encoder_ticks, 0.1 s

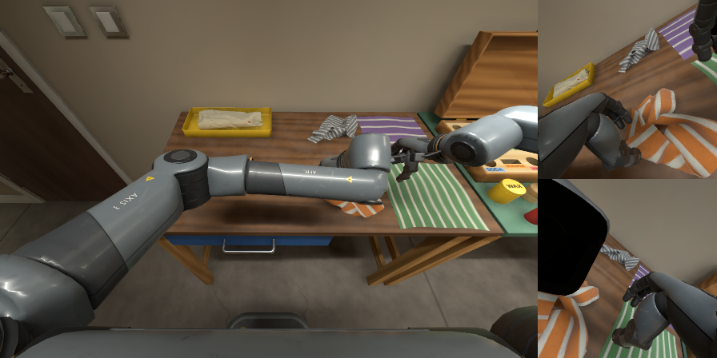R joints 106 107 -125 111 -99 32 -151, 512 -362 972, 1 -1 -100, 100 1 1, 50, tips 17 14 124, 27 79 125, 6 80 124, -16 80 121. L joints 72 4 -77 86 43 -96 111, 486 -198 923, -15 -9 -99, -94 -28 17, 44, tips 16 -16 123, 26 -77 124, 6 -78 125, -15 -78 121. Torso joints 669. Base. Head 0 52. Camera 125 0 1416, 62 0 -79, 0 -100 0
3258,3263,626,3314,923,2412,329,50,17,14,124,27,79,125,6,80,124,-16,80,121,2872,2095,1175,3027,2541,955,3312,44,16,-16,123,26,-77,124,6,-78,125,-15,-78,121,669,0,0,2048,2049,2640

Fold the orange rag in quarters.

3258,3263,626,3314,923,2412,329,50,17,13,124,27,80,125,6,80,124,-15,80,121,2876,2069,1122,3008,2490,942,3351,44,16,-15,124,26,-77,124,6,-78,125,-16,-78,121,669,0,0,2048,2051,2639
